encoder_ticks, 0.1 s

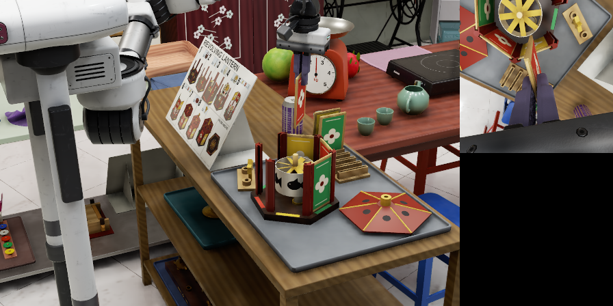R joints -66 112 78 101 -113 -98 -84, 701 99 293, -2 3 -100, -72 70 3, 4. Torso joints 584. Base. Camera -50 -1342 894, 33 84 -44, 93 -38 -2
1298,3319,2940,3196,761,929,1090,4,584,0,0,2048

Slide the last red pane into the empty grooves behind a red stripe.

1242,3326,2886,3302,716,935,849,0,585,0,0,2048
